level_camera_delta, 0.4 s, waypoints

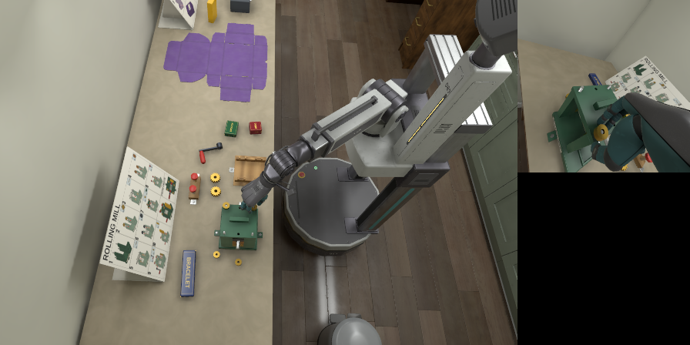R 59 1194 492, 2 100 2, -84 2 -54, 29, tips 15 25 121, 24 70 123, 6 69 123, -8 30 72, -17 31 62. Base. Camera 1370, 6 88 47, 100 -6 0

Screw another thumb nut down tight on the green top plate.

R498500499498395500493t500504501i500494500m501495500r500501506l499502509
